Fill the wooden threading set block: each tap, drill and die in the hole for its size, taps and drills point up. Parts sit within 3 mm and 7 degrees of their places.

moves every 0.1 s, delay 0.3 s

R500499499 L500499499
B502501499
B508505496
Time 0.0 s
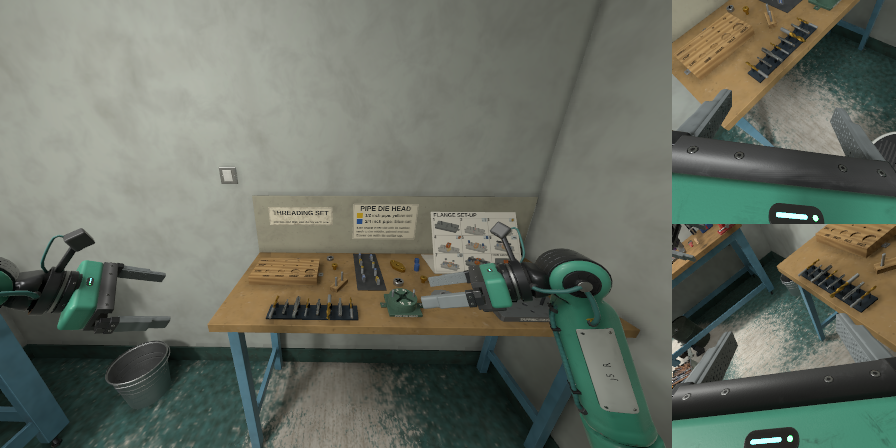C520 R546572347417542537549522584110e618630292 L412574347556557560555529421110e340586243 E491520

B516510491
R499500501 L499501501 B525516486
B532520482
B539524479
B545528476
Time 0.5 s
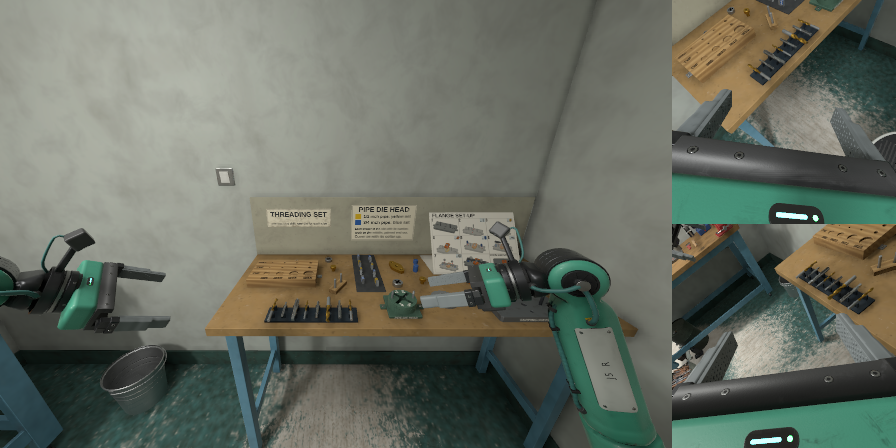C520 R545572348417542537549522584110e618630293 L412574347556557560555529421110e340587242 E491520

B550531473
B554533470
B557535469
B559536468
B560537467
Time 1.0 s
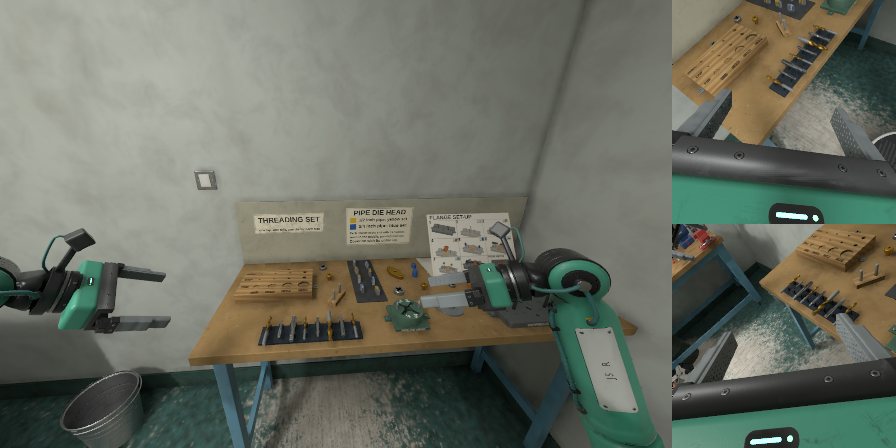C520 R546572347417542537549522584110e619630291 L412574347556557560555528421110e341587240 E491520

B560536467
B558535468
B555533470
B551532473
B546529475
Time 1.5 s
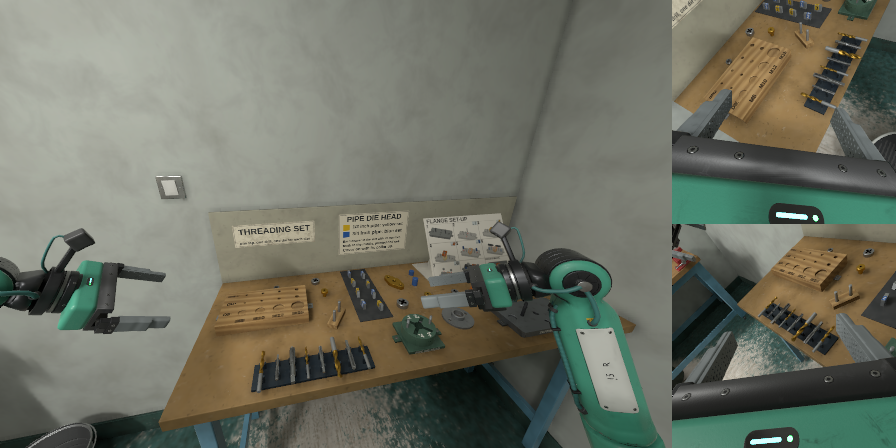C520 R546572347417542537549522584110e620630291 L412574347556557560555528421110e342587239 E491520

B540525478
B533520482
B525516486
B517511490
B509506495
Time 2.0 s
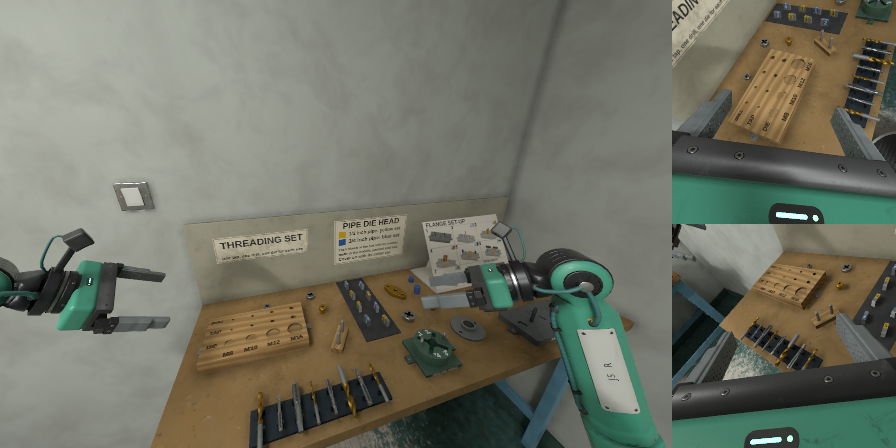C520 R546572347417542537549522584110e620630291 L412574346556557559555528421110e341586240 E491520

hold
hold
hold
hold
hold
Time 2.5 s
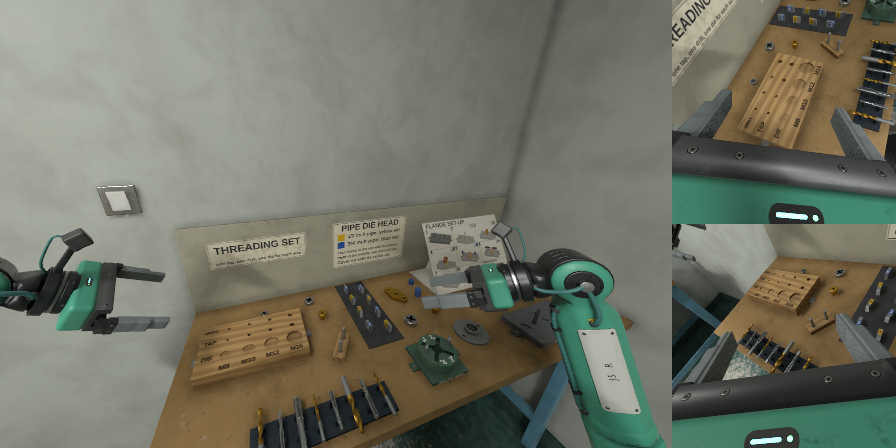C520 R546572347417542537549522584110e618630292 L412574346556557560555528421110e340586243 E491520

hold
hold
hold
E506509
E521532
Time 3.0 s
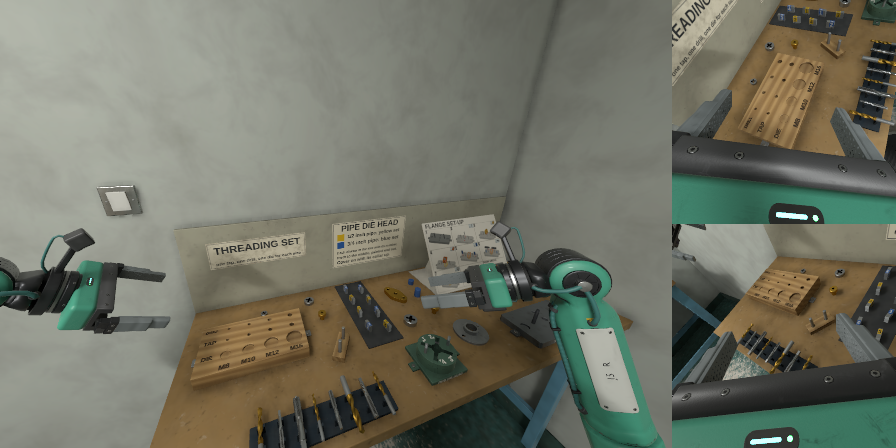C520 R546572347417542537549522584110e618630292 L412574347556557560555528421110e340586243 E491520

E542563
E558587
E562594
E551577
hold
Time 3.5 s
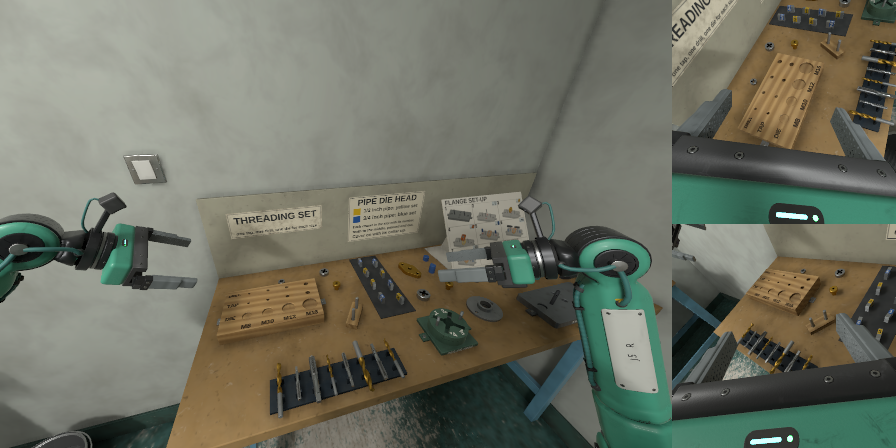C529 R558569342421542545557522579110e624627280 L425571355562557554546528416110e342583260 E497529

hold
hold
hold
hold
hold
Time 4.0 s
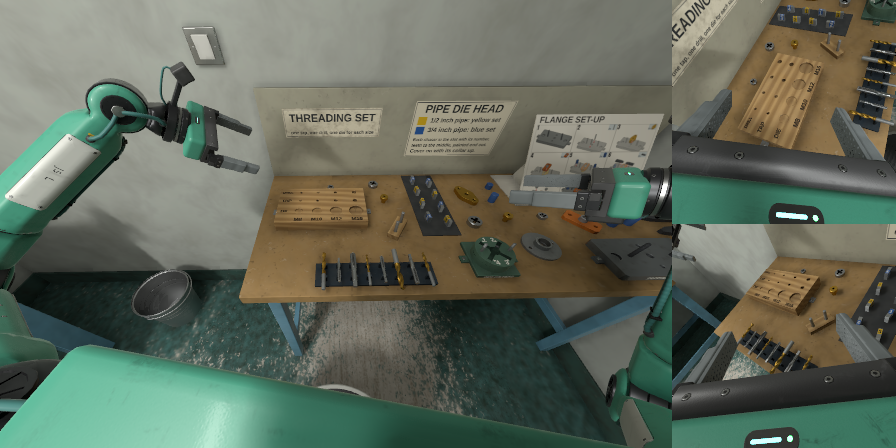C547 R580562330433542561573522565110e632621256 L453564371572557539528528408110e352577295 E509547

hold
L512502508499497500460
L526507518497494500460
R501500500 L540513528496490500460
L547519533495487500475
L549523535494486499500
L549526535494485499500
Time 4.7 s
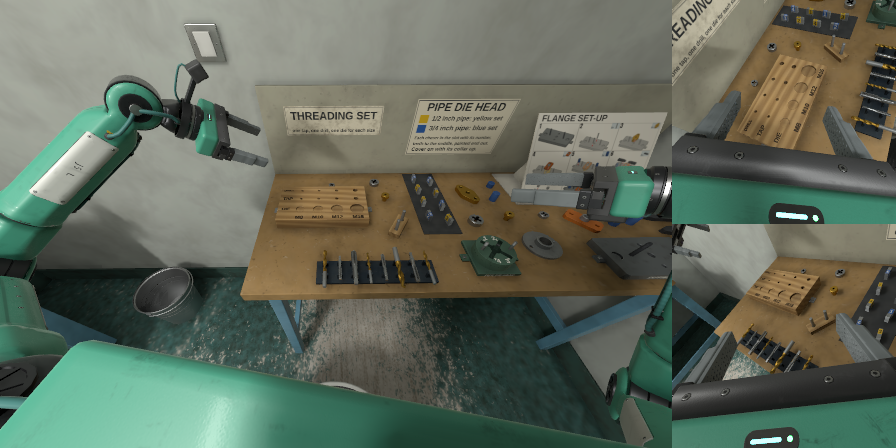C547 R580562330433542561573522565110e632621256 L458566375570558541531527409081e357579302 E509547

L547529534494485499500
L547531534495485500500
L546532534494485500500
L546532534494485500500
L546532535494486499500
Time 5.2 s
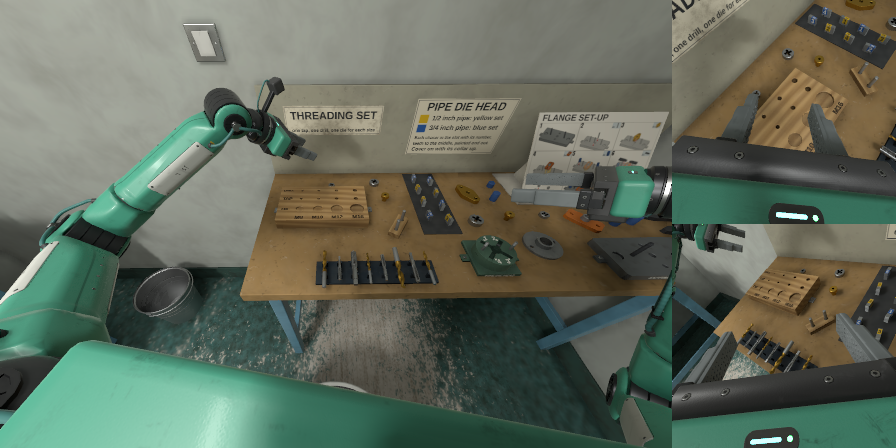C547 R580562330433542561573522565110e632621255 L484579393559563551553517417056e380587323 E509547

L545533535495486499500
L545533534495485500500
L545533534494485500500
L545534533494485499500
L543535533494486499500
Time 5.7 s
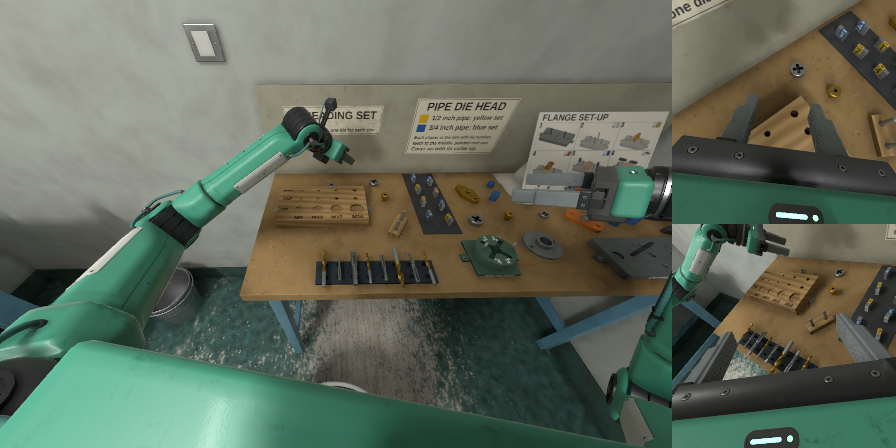C547 R580562330433542561573522565110e632621255 L508596412545569557573508432056e410593335 E509547

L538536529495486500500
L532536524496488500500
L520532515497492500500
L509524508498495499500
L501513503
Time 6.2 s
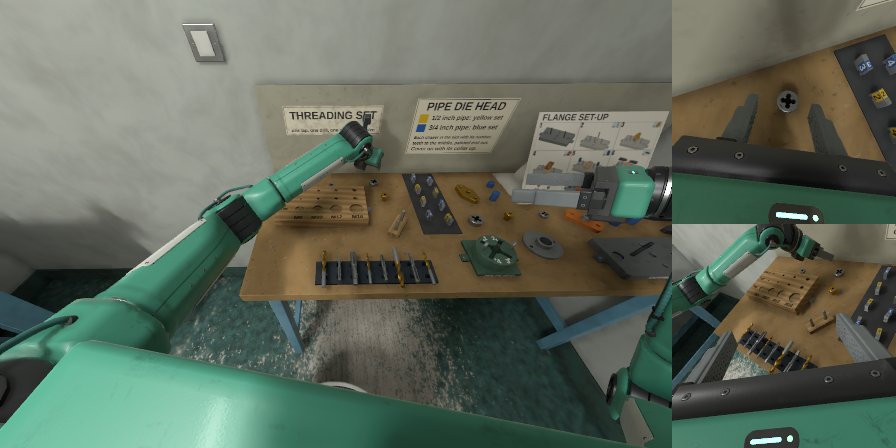C547 R580562330433542561573522565110e631621255 L532614429530575559588502453056e444592340 E509547

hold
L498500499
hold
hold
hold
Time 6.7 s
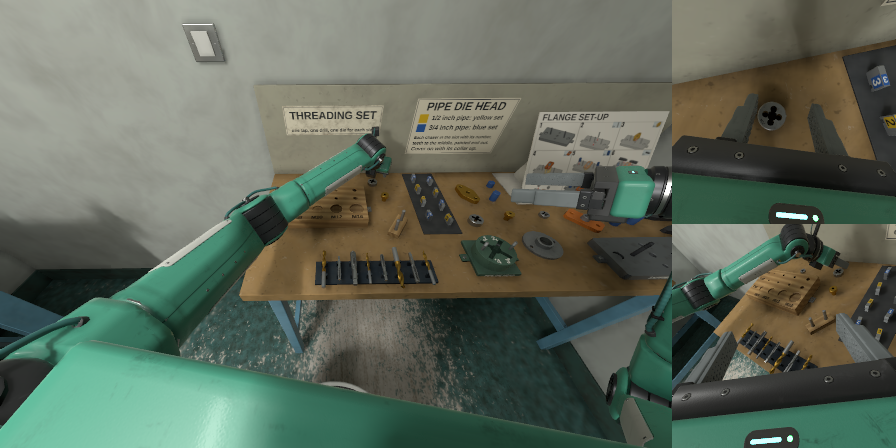C547 R580562330433542561573522565110e631621255 L538625434526577559592500461056e456591338 E509547

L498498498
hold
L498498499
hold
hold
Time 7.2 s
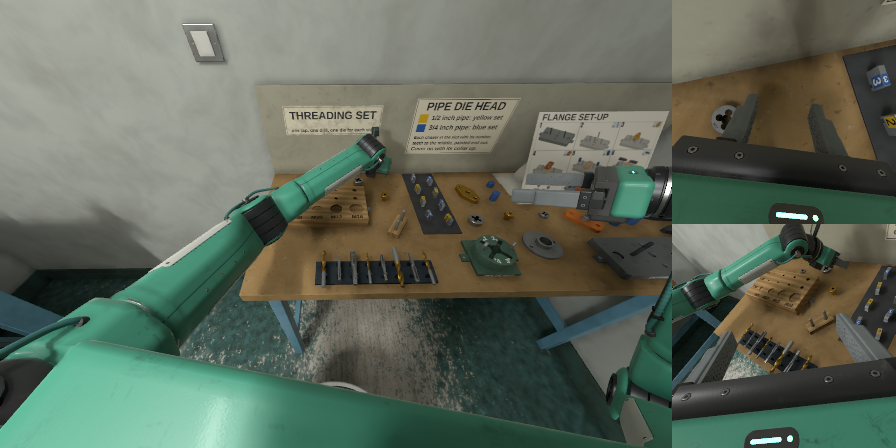C547 R580562330433542561573522565110e631621255 L538625434526577559592500460056e456591338 E509547

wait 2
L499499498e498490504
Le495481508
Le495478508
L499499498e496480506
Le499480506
